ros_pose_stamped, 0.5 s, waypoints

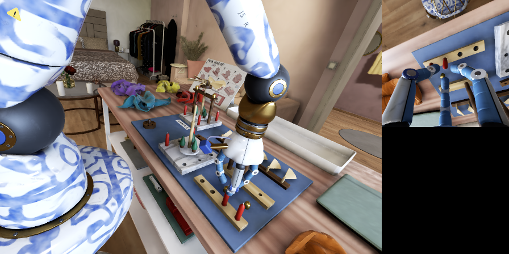R 421 -146 100, 0 0 -100, 76 65 0, 25, tips 0 -21 147, 18 10 147, -18 10 146. Base. Camera 129 -324 408, 54 70 -47, 82 -55 14
pose: {position: {x: 0.4207, y: -0.1460, z: 0.1000}, orientation: {x: -0.418, y: -0.908, z: -0.001, w: 0.001}}
gripper: {position: 0.0252}
thumb: {thumb_x: 0.0000, thumb_y: -0.0209, thumb_z: 0.1470}
index: {index_x: 0.0180, index_y: 0.0104, index_z: 0.1469}
middle: {middle_x: -0.0176, middle_y: 0.0098, middle_z: 0.1461}
base: {forward: 0.0000, left: 0.0000, turn_left: 0.000}

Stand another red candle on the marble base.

pose: {position: {x: 0.4220, y: -0.1471, z: 0.0596}, orientation: {x: -0.418, y: -0.908, z: -0.001, w: 0.001}}
gripper: {position: 0.0254}
index: {index_x: 0.0179, index_y: 0.0103, index_z: 0.1470}
middle: {middle_x: -0.0181, middle_y: 0.0096, middle_z: 0.1460}
